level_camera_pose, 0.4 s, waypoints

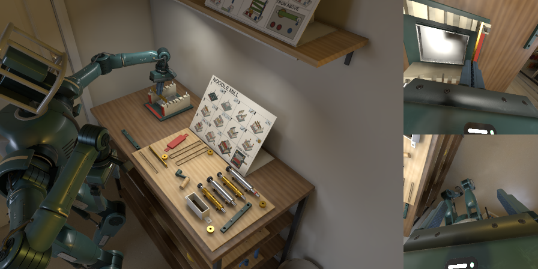R -277 740 604, -1 100 0, -13 0 -99, 110. L -230 937 1427, -18 97 -13, -78 -22 -58, 3. Base. Camera 1854, 0 65 76, 100 0 0
R431685401499600500487500401110 L442734607482597487422478442003 B500500500

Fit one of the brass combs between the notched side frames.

L442735607482597486422478442000
